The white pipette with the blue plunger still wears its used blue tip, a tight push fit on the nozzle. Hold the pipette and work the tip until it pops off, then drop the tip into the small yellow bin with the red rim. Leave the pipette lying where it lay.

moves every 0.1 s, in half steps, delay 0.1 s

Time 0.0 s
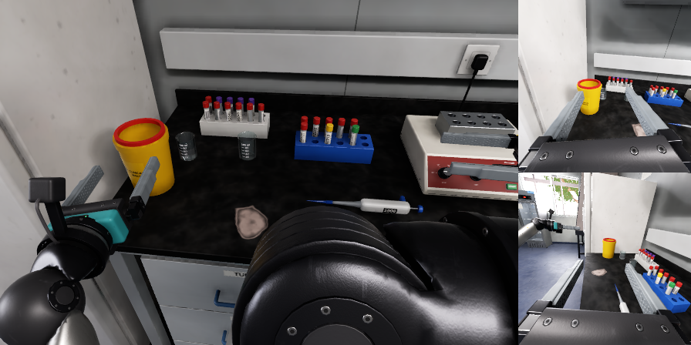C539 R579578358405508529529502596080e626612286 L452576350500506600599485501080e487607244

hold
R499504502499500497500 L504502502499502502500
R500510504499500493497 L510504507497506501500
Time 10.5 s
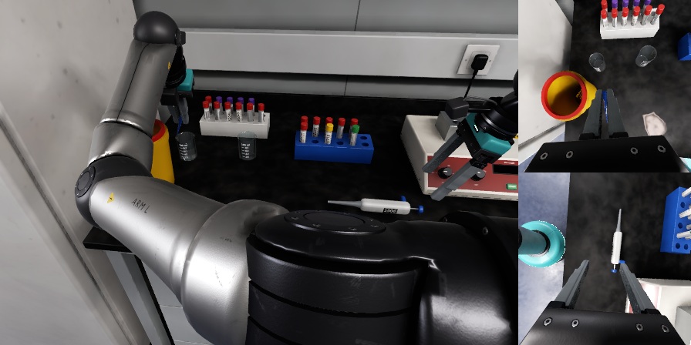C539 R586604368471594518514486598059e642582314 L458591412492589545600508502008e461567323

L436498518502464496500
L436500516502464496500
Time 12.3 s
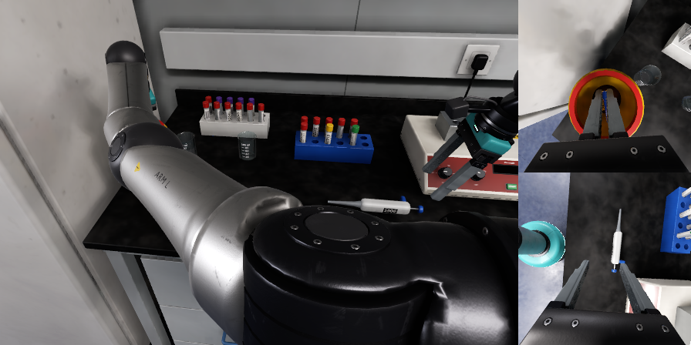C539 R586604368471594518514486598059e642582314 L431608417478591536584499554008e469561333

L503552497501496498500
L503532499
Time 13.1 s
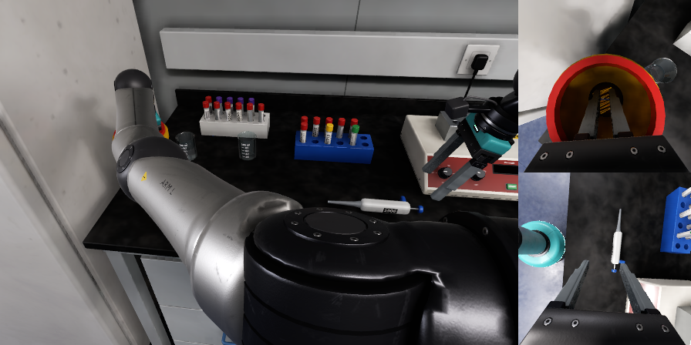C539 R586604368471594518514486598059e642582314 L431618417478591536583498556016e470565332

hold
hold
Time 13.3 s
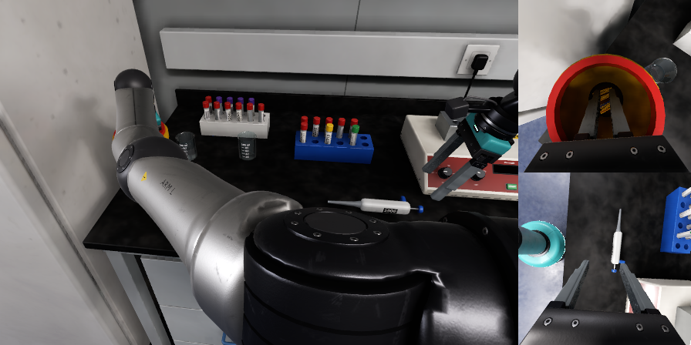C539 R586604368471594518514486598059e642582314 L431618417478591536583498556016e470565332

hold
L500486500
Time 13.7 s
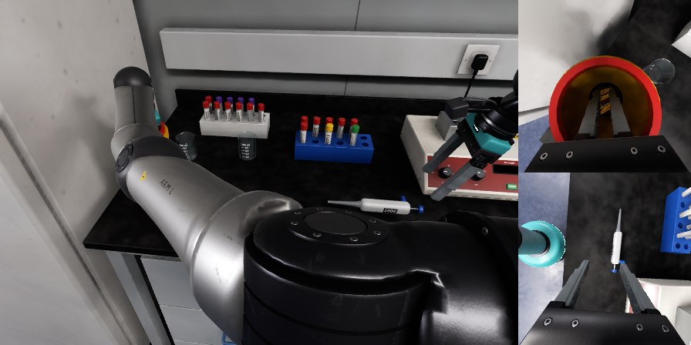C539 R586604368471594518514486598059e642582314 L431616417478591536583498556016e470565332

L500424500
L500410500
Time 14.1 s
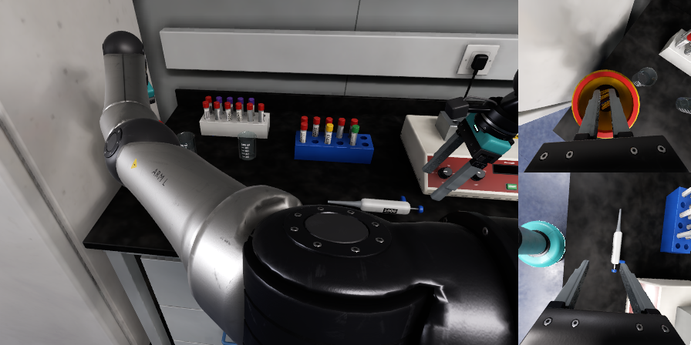C539 R586604368471594518514486598059e642582314 L431599417478591536583498556016e468559333

L549434482494502493523
L566458474494502493500
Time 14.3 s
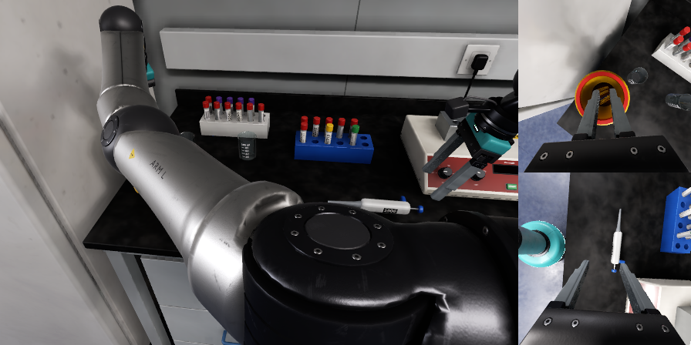C539 R586604369471594518514486598059e642581314 L435591415480592535583497555023e468555333

L576478472494502493523
L560494478494500493500
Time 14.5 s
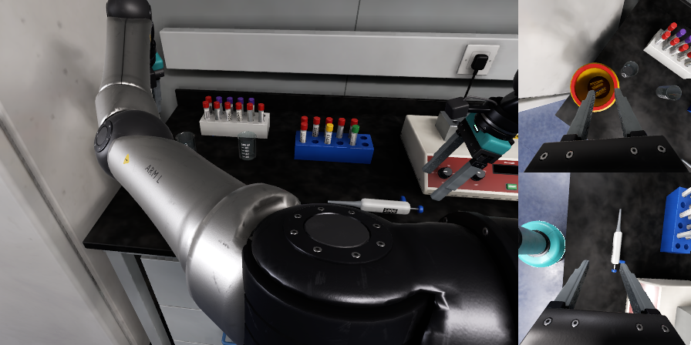C539 R586604368471594518514486598059e642581314 L443586412482593533584496555041e466556332

L537498486496500494500
L518500493
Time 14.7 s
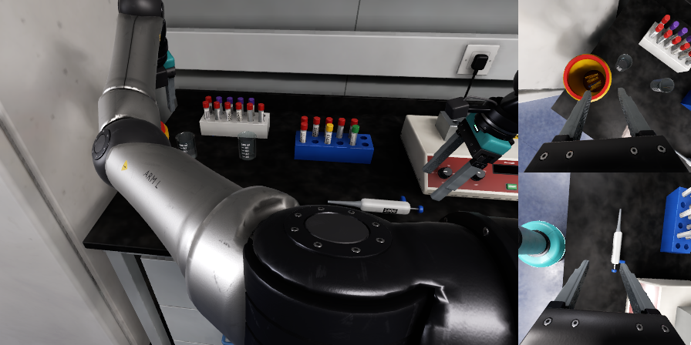C539 R586604368471594518514486598059e642582314 L449586410484594531583496555050e465558331

hold
hold
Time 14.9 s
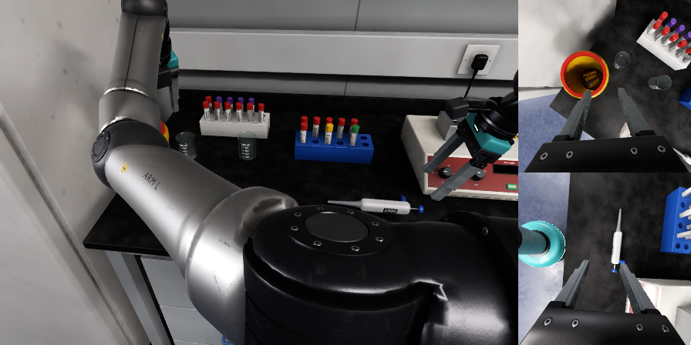C539 R586604368471594518514486598059e642582314 L450586410485594531584495555050e465559330

hold
hold
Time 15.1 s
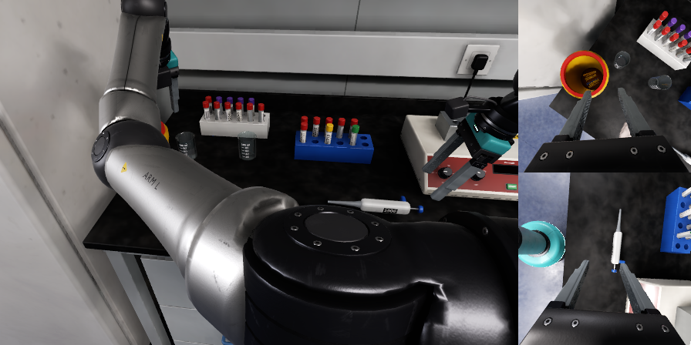C539 R586604368471594518514486598059e642582314 L450586410485594531584495555050e465559330

hold
hold
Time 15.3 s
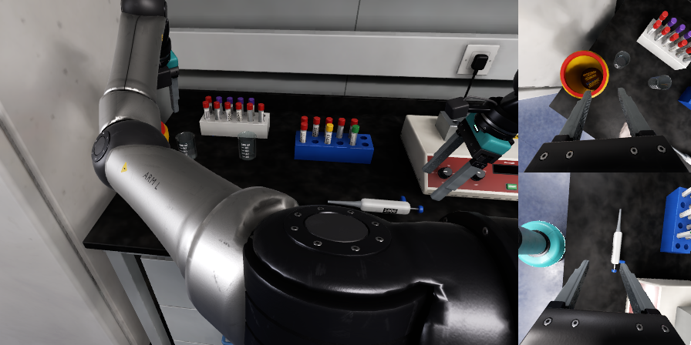C539 R586604368471594518514486598059e642582314 L450586410485594531584495555050e465559330

hold
hold
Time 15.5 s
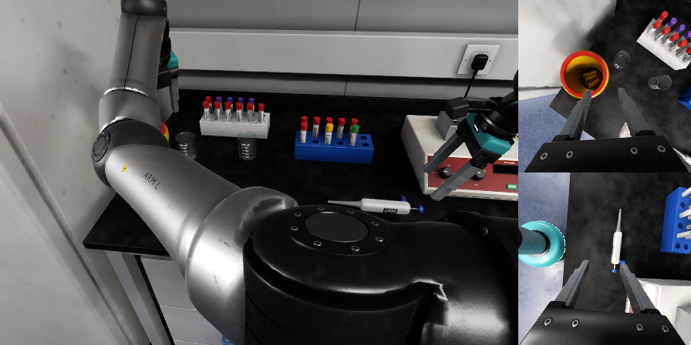C539 R586604368471594518514486598059e642582314 L450586410485594531584495555050e465559330

hold
hold
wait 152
done
